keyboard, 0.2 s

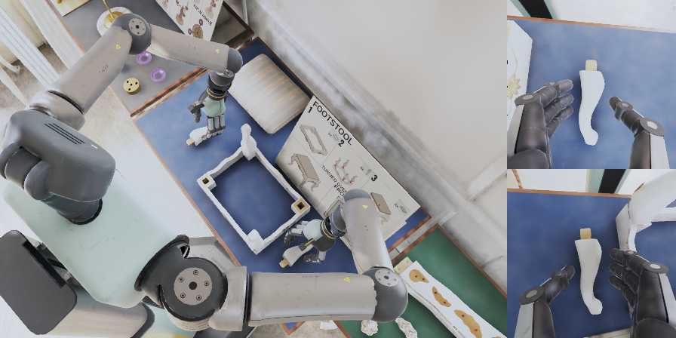R 46 1325 267, -49 86 -16, -58 -19 79, 53, tips 0 -35 145, 23 36 146, 0 35 147, -23 35 146. L -262 1321 681, -38 87 -30, -60 1 80, 54, tips 0 36 144, 23 -37 146, 0 -36 146, -23 -36 146. Base. Camera 1379, -7 93 37, 100 7 0

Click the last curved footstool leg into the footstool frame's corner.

R> a1 f15 s1 k1 j1 x6 thumb 0 3 0 index 0 -2 0 middle 0 -4 0 ring 0 -3 0 L> a2 f16 s1 k1 j1 x6 index 0 1 0 middle 0 1 0 ring 0 1 0
